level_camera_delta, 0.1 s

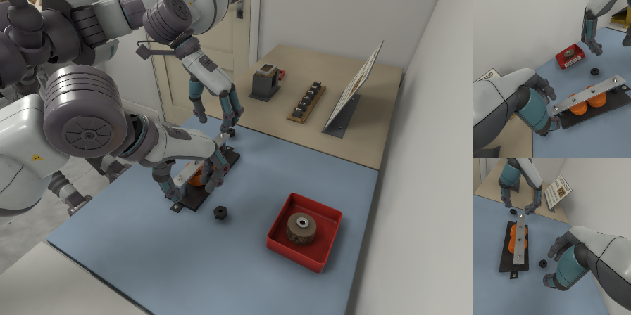R -86 395 349, 0 100 1, 86 0 51, 44, tips 22 26 154, 33 90 155, 9 90 155. L -57 403 585, -1 100 0, -91 0 42, 45, tips 21 -25 153, 34 -91 154, 9 -90 154. Base. Camera 1373, 0 67 74, 100 0 0

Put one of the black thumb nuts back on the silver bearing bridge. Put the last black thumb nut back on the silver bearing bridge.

R527511506500500499500t500500500i500500500m500500500 L514499548500495500501t500500500i500500500m500500500 B500500500
